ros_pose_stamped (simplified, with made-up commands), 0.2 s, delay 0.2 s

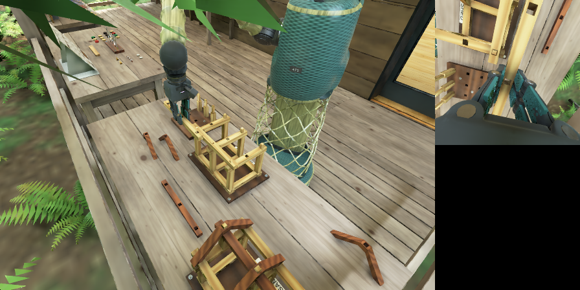R 799 -260 223, 1 -1 -100, 91 -41 1, 20. Base. Camera 1336 211 743, -62 -37 -69, -50 86 0
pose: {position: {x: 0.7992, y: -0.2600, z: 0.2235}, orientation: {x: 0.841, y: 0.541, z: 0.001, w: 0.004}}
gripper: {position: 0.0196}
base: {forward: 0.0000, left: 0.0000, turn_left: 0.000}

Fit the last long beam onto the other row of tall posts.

pose: {position: {x: 0.7542, y: -0.1701, z: 0.2465}, orientation: {x: 0.841, y: 0.541, z: 0.000, w: 0.001}}
gripper: {position: 0.0107}
